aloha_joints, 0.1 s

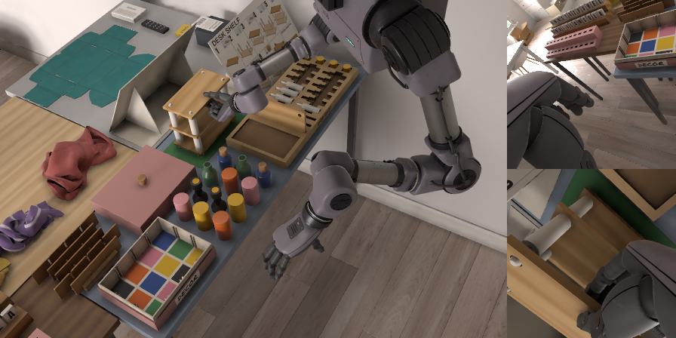R joints -23 16 100 134 55 81, 323 -458 192, 61 -79 10, 1 -12 -99, 4, tips 15 37 124, 21 57 125, 5 56 125, -12 43 56, -28 40 51. L joints -22 12 136 8 -81 0, 333 301 322, -6 7 -100, -99 13 7, 96, tips 15 12 123, 26 -105 124, 5 -106 125, -16 -106 122, -40 -102 103. Torso joints 725. Base. Camera 564 931 1377, -17 -65 -75, -93 35 -9
[-0.381, 0.214, 2.378, 0.144, -1.406, 0.007, 1.00, 0.015, 0.012, 0.123, 0.026, -0.105, 0.124, 0.005, -0.106, 0.125, -0.016, -0.106, 0.122, -0.040, -0.102, 0.103, -0.406, 0.284, 1.741, 2.340, 0.967, 1.413, 0.04, 0.015, 0.037, 0.124, 0.021, 0.057, 0.125, 0.005, 0.056, 0.125, -0.012, 0.043, 0.056, -0.028, 0.040, 0.051, 0.725, 0.000, 0.000, 0.000]

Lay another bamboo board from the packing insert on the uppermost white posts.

[-0.380, 0.214, 2.377, 0.144, -1.406, 0.007, 1.00, 0.015, 0.012, 0.123, 0.026, -0.105, 0.124, 0.005, -0.106, 0.125, -0.016, -0.106, 0.122, -0.040, -0.102, 0.103, -0.400, 0.278, 1.723, 2.327, 0.957, 1.422, 0.00, 0.020, 0.069, 0.108, 0.020, 0.039, 0.117, 0.005, 0.042, 0.118, -0.012, 0.043, 0.056, -0.027, 0.040, 0.051, 0.725, 0.000, 0.000, 0.000]
